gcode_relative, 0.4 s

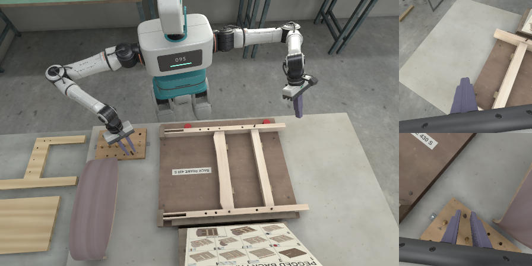R 394 -331 870, 25 9 -96, 35 -94 0, 24. L 483 476 1060, 45 22 -87, 45 -89 1, 0. Base. Camera 924 -89 1911, -47 11 -88, 23 97 0

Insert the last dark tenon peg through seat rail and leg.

T1 G91 G1 X-0.1 Y-0.3 Z-5.8
T2 G91 G1 X0.0 Y0.0 Z0.0 A0.0 B0.0 C0.0 S0.3
